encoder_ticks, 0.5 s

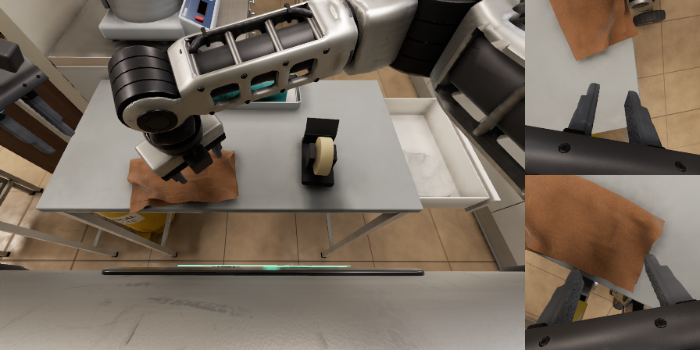R joints 87 -6 -96 102 73 -85 68, 314 119 899, 21 6 -98, 65 -75 9, 70. L joints 106 84 -104 118 102 -92 -78, 327 344 960, -11 -13 -98, -92 39 5, 30. Torso joints 396. Base. Head 0 62. Camera 104 0 1250, 47 0 -88, 0 -100 0
3035,1980,951,3211,2881,1077,2825,70,3255,3002,868,3392,3214,999,1159,30,396,0,0,2048,2050,2754

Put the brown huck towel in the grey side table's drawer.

2983,1910,973,3037,2924,1057,2930,70,3278,3074,904,3365,3241,974,1152,30,396,0,0,2048,2051,2753
